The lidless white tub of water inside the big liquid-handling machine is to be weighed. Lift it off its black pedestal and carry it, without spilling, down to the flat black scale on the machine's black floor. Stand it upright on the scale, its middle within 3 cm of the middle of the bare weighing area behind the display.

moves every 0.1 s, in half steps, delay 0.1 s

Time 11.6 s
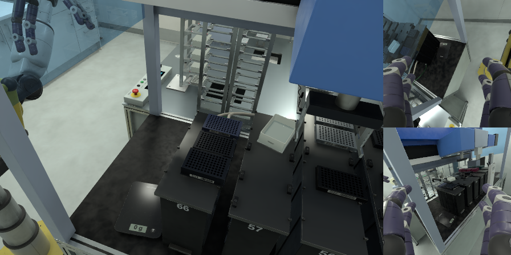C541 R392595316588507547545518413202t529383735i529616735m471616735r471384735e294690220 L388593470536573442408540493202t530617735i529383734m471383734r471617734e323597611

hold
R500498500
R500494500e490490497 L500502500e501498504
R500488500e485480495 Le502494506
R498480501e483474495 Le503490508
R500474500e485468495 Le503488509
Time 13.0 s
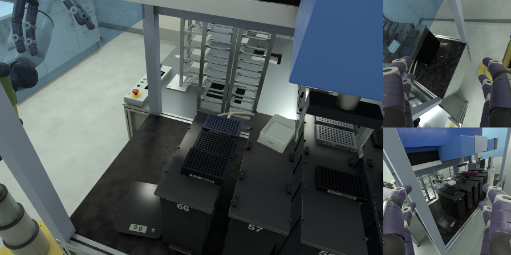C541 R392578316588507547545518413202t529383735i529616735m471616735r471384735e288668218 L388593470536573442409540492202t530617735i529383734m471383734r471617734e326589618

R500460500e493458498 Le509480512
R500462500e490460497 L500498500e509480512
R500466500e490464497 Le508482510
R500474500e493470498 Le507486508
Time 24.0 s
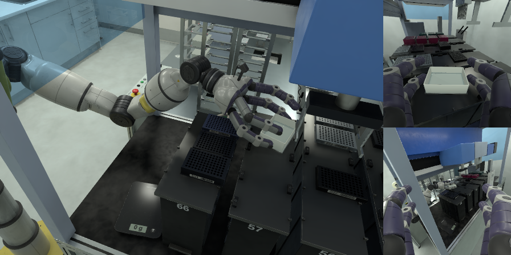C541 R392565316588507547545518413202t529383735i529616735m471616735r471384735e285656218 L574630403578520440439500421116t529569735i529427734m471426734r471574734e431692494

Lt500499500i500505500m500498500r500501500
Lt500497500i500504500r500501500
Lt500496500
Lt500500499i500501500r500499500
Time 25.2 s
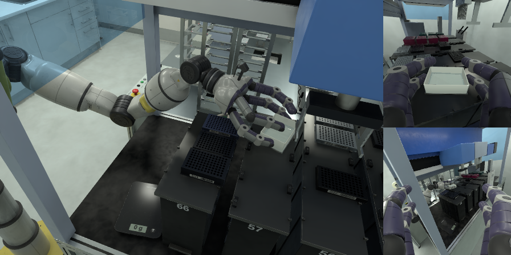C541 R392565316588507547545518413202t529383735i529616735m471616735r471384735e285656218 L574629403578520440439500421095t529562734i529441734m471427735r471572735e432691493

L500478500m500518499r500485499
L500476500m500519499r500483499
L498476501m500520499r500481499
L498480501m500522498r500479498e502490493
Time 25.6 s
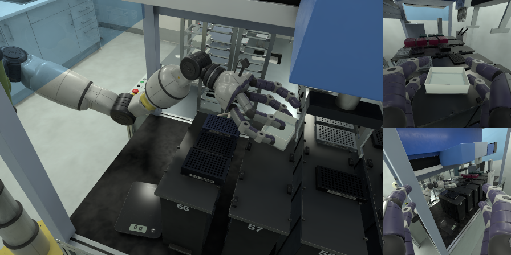C541 R392565316588507547545518413202t529383735i529616735m471616735r471384735e285656218 L574625402578520440439500421102t529564734i529436734m471429735r471573735e433688493

L500488500m500523498r500478498
L502492499m500524498r500476498
Lm500526498r500475498
Lm500527497r500473497
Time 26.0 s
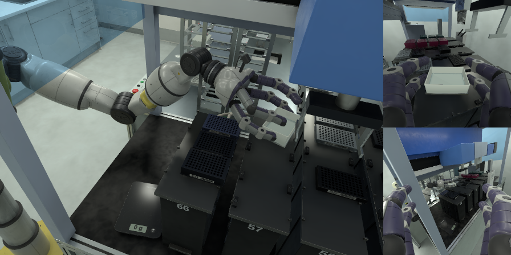C541 R392565316588507547545518413202t529383735i529616735m471616735r471384735e285656218 L574622403578520440439500421102t529564734i529436734m471429735r471572735e433687492

Lm500529497r500471497
Lm500530497r500470497
L498500501m500531496r500469496
L494498506m500533496r500467496
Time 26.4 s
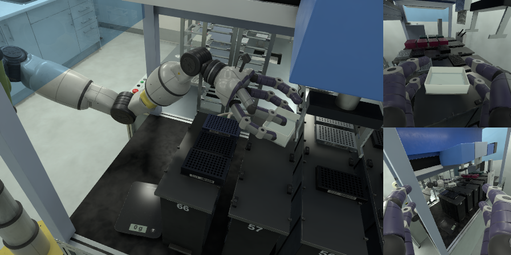C541 R392565316588507547545518413202t529383735i529616735m471616735r471384735e285656218 L574622403578520440439500421102t529564734i529436734m471429735r471572735e433687492

L489498517m500534496r500466496
L481496530500498500500m500536495r500464495
L474494546500496500500m500537495r500463495
L465490562500494500500m500538494r500461494e492528531
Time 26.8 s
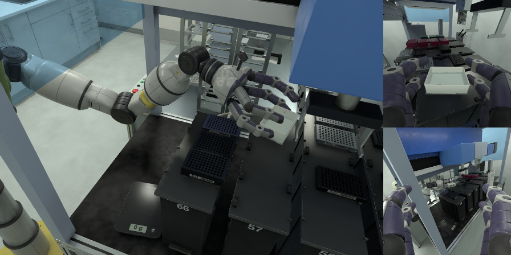C541 R392565316588507547545518413202t529383735i529616735m471616735r471384735e285656218 L571622407579520441440500420102t529564734i529436734m471429735r471572735e432690496

L457488575500492500500m500540494r500460494e490532536
L450492584500490500500m500541494r500459494e488534543
L448494591500488500500m500542493r500457493e486534550
L444500593501488502500m500544493r500456493e484536550
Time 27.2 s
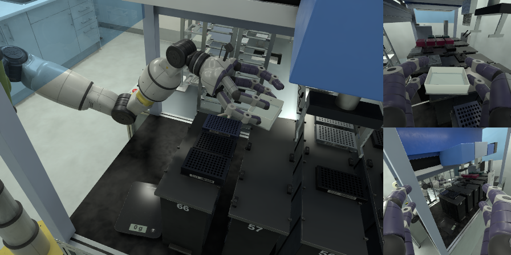C541 R392565316588507547545518413202t529383735i529616735m471616735r471384735e285656218 L562620423583519447446500416102t529564734i529436734m471429735r471572735e429698505

L442506593501488502500m500545492r500454492e482538551
L438514588501488502500m500546492r500453492e477542549
L437520585501488502500m500547491r500452491e475542547
L433526580503490501500m500549491r500451491e471544549
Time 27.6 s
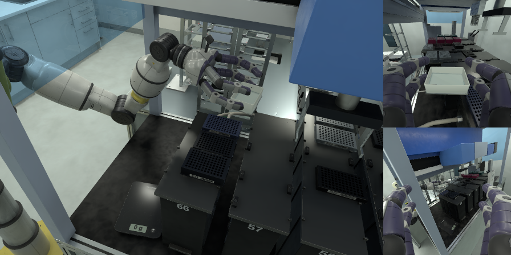C541 R392565316588507547545518413202t529383735i529616735m471616735r471384735e285656218 L549622443587519455454500411102t529564734i529436734m471429735r471571735e424708515

L431532578503490501500m500550490r500449490e466546548
L427536575501490504500m500551490r500448490e462548548
L425540570501490504500m500552489r500447489e459548547
L423542562m500553489r500445489e457548545
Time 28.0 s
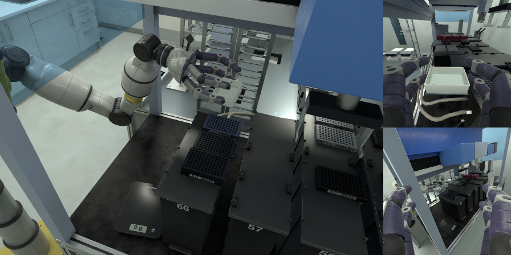C541 R392565316588507547545518413202t529383735i529616735m471616735r471384735e285656218 L535628459590519461460500408102t529564734i529436734m471429735r471571734e416719525

L422546554501496504500m500554489r500444489e452550543
L419546540m500555488e451548541
L420546520501502502500m500556488r500443488e451544535
L426544495501510504500e456540525
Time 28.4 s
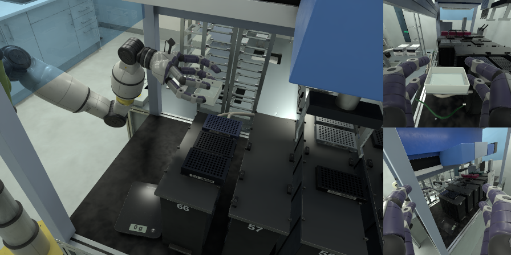C541 R392565316588507547545518413202t529383735i529616735m471616735r471384735e285656218 L518637469591519463463500407102t529564734i529436734m471429734r471571734e405731534

L435544473501516504500e461534514
L439542450501520504500e464532507
L441544432503524501500e466532500
L448546421501526502500e466530495
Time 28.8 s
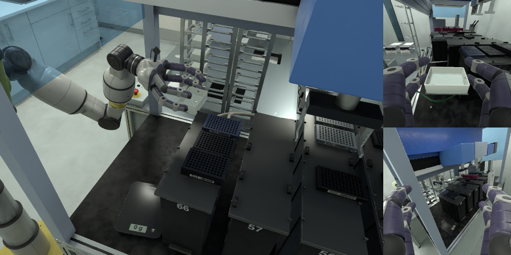C541 R392565316588507547545518413202t529383735i529616735m471616735r471384735e285656218 L504646462586519453452500412102t529564734i529436734m471429734r471571734e396739535

L453550417501526502500e465530491
L455554418501524502500e461532491
L455560418501524502500e457534492
L454564421498522501500e450538492
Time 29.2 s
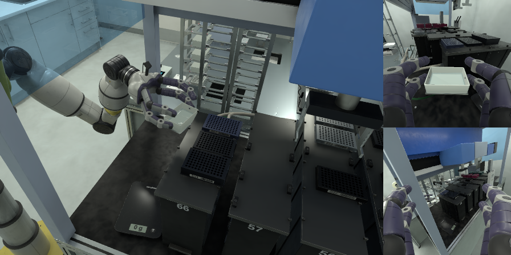C541 R392565316588507547545518413202t529383735i529616735m471616735r471384735e285656218 L493657445577520440439500421102t529564734i529436734m471429734r471571734e387745533

L456564426498520501500e449536493
L456568425500518500500e446536492
L456564426500516500500e447532489
L456568425500516500500e446532486
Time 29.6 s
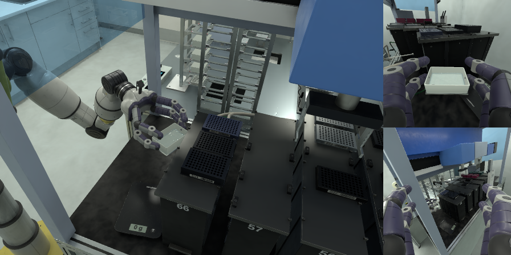C541 R392565316588507547545518413202t529383735i529616735m471616735r471384735e285656218 L484670429569520431429501429102t529564734i529436734m471429734r471571734e377753531

L458566424498514501500
L459564421498512501500
L458560419501510502500e458524473
L459556417501510502500e461524463
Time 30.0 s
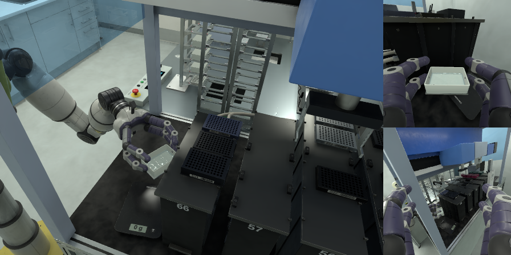C541 R392565316588507547545518413202t529383735i529616735m471616735r471384735e285656218 L475684412563520425424500435102t529564734i529436734m471429734r471571734e366759526

L461556416500508500500
L468560422500506500500
L472560436
L482558456498504501500e457516486
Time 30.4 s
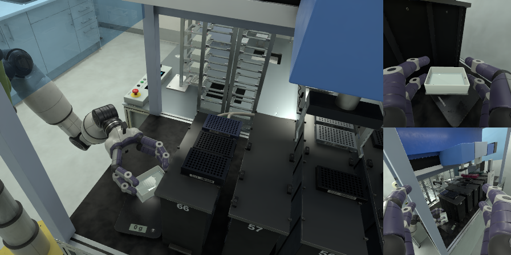C541 R392565316588507547545518413202t529383735i529616735m471616735r471384735e285656218 L467696396560520423421501438102t529564734i529436734m471429734r471571734e357764519

L488552472e463512498
L495540487e475506507
L499530496e484502510
L500522500
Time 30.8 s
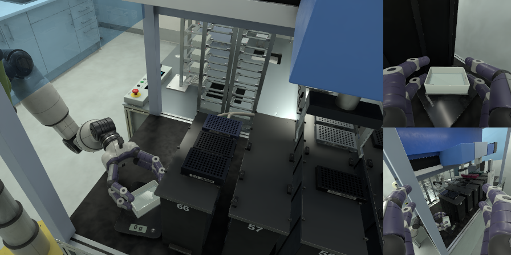C541 R392565316588507547545518413202t529383735i529616735m471616735r471384735e285656218 L465706390560519422421500439102t529564734i529436734m471429734r471571734e350766519

L500516500
L500508500
hold
hold
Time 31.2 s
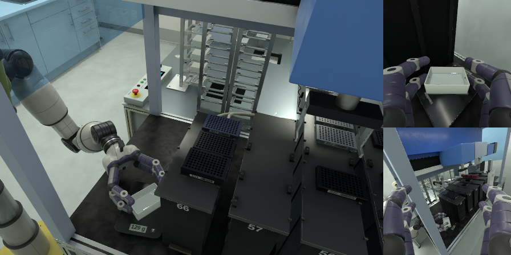C541 R392565316588507547545518413202t529383735i529616735m471616735r471384735e285656218 L465708390559519422420500440102t529564734i529436734m471429734r471571734e349766520

L500502500t500510500i500490500m500548492r500452492
Lt500520500i500481500m500538496r500462496
Lt500517500m500535497r500464497
Lm500533497r500466497
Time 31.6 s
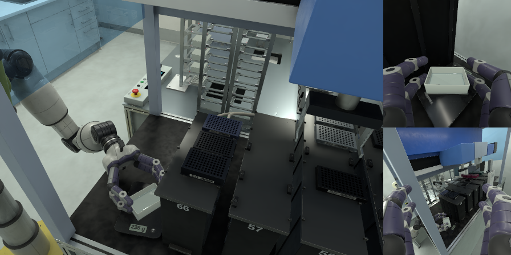C541 R392565316588507547545518413202t529383735i529616735m471616735r471384735e285656218 L465708390559519422420500440130t529578734i529423735m471429735r471572735e349766520

Lm500531498r500468498
L500502500m500529498r500471498
Li500499500m500527498r500473498
Lm500525499r500475499
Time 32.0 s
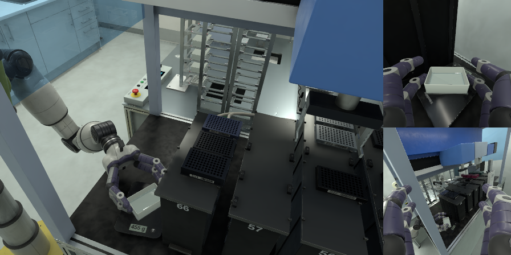C541 R392565316588507547545518413202t529383735i529616735m471616735r471384735e285656218 L465708390559520422420500440139t529583734i529418734m471428735r471571735e349766520

Lm500522499r500478499
Lm500520499r500480499
Lm500518500r500482500
Lm500516500r500484500
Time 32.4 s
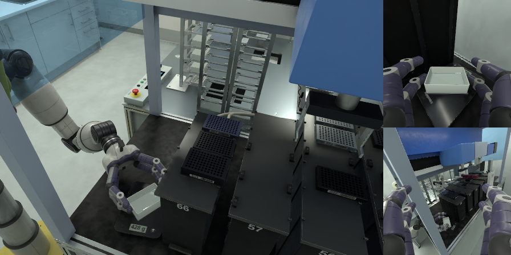C541 R392565316588507547545518413202t529383735i529616735m471616735r471384735e285656218 L465708390559520422420500440140t529583734i529417735m471428735r471572735e349766520

Lm500514500r500487500
Lm500512500r500489500
Lm500510500r500491500
Lm500507500r500493500
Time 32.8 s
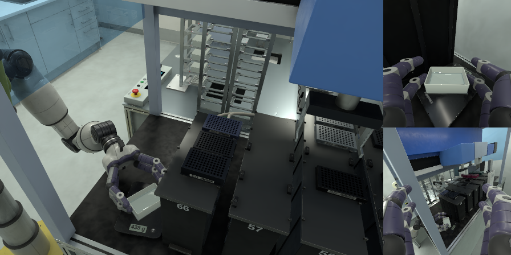C541 R392565316588507547545518413202t529383735i529616735m471616735r471384735e285656218 L465708390559520422420500440140t529583734i529417735m471428735r471572735e349766520

Lm500505500r500495500
Lm500503500r500497500
Lm500501500r500499500
Lm500499500r500501500
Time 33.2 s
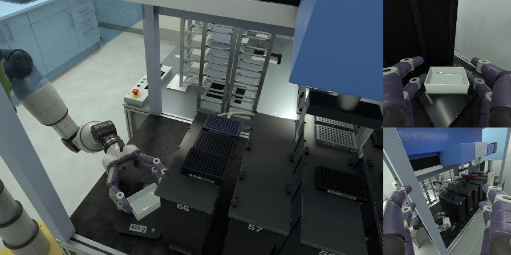C541 R392565316588507547545518413202t529383735i529616735m471616735r471384735e285656218 L465708390559520422420500440140t530583734i529417735m471427735r471573735e349766520

Lm500498500r500503500
Lm500496500r500504500
Lm500495499r500506499
Lm500493499r500507499
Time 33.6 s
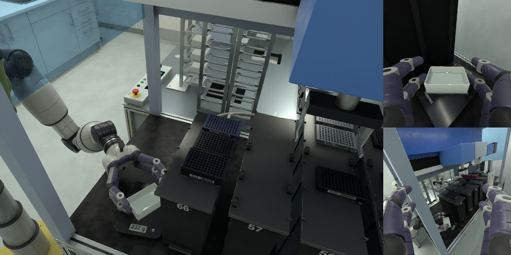C541 R392565316588507547545518413202t529383735i529616735m471616735r471384735e285656218 L465709390559520422420500440140t529583734i529417735m471424735r471576735e349766520

Lm500494499r500506499
Lm500496500
Lr500502500
hold
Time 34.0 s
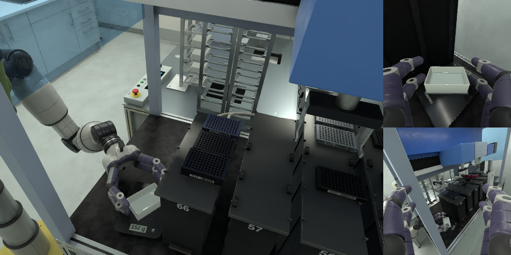C541 R392565316588507547545518413202t529383735i529616735m471616735r471384735e285656218 L465709390559520422420500440140t530583734i529417735m471417735r471583734e349766520

L500498500
L500490500
L500478500
L500462500
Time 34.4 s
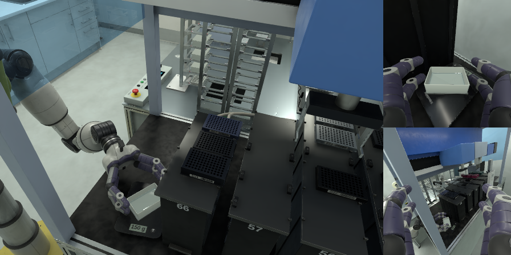C541 R392565316588507547545518413202t529383735i529616735m471616735r471384735e285656218 L465707390559519422420500440140t529583734i529417735m471417735r471583734e350766519

L499448503
L498428507e549486476
L495418515e558480477
L494420524503502501500e559478491
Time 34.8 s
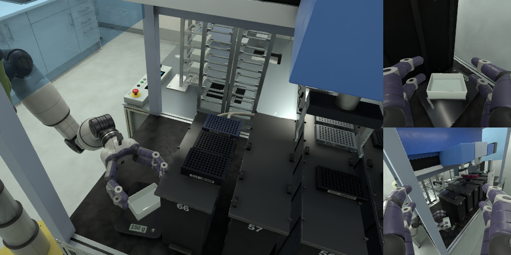C541 R392565316588507547545518413202t529383735i529616735m471616735r471384735e285656218 L464695391559519422420500439140t530583734i529417735m471417735r471583734e359763515

L495434527502504499500e553478504
L497458522500504500500
L498476513500504500500
L499488504
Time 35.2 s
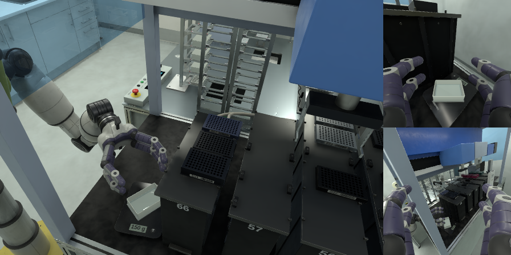C541 R392565316588507547545518413202t529383735i529616735m471616735r471384735e285656218 L463683396558520421419500441140t530583734i529417735m471417735r471583734e367760516

L501496502
hold
hold
hold
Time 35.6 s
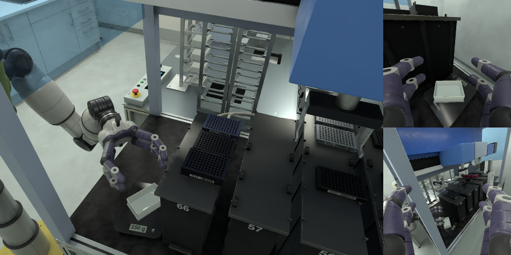C541 R392565316588507547545518413202t529383735i529616735m471616735r471384735e285656218 L463682396557520420419500442140t530583734i529417735m471417735r471583734e368759517

hold
hold
hold
hold
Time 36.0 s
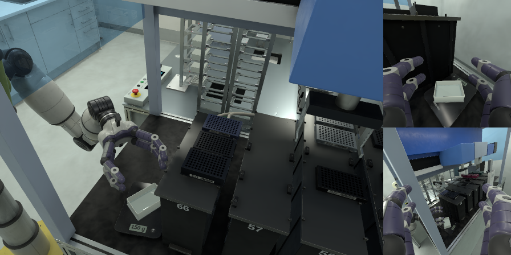C541 R392565316588507547545518413202t529383735i529616735m471616735r471384735e285656218 L463682396557520420419500442140t529583734i529417735m471417735r471583734e368759517

hold
hold
hold
hold
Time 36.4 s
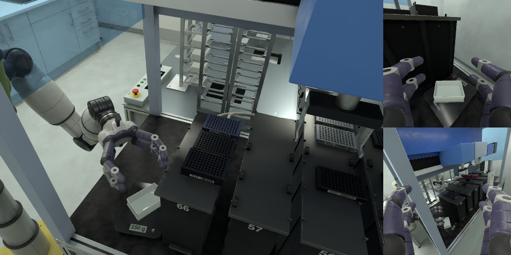C541 R392565316588507547545518413202t529383735i529616735m471616735r471384735e285656218 L463682396557520420419500442140t529583734i529417735m471417735r471583734e368759517

hold
hold
hold
hold
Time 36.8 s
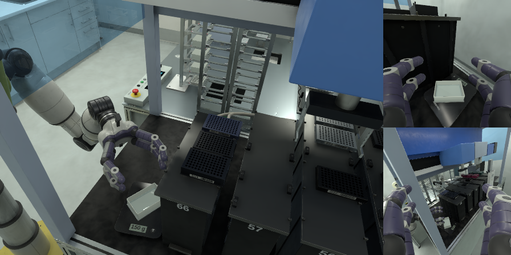C541 R392565316588507547545518413202t529383735i529616735m471616735r471384735e285656218 L463682396557520420419500442140t529583734i529417735m471417735r471583734e368759517

done
